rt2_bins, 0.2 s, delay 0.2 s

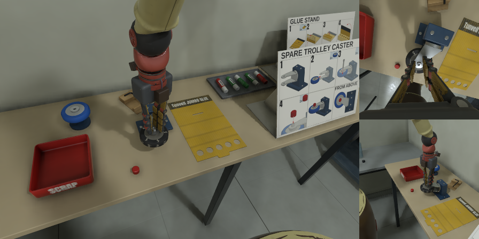R 545 141 101, 1 1 -100, 45 -89 0, 21. Base. Camera 131 202 562, 66 -23 -72, -26 -96 6

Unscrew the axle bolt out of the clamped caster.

0 128 128 128 128 128 128 254 128 128 128
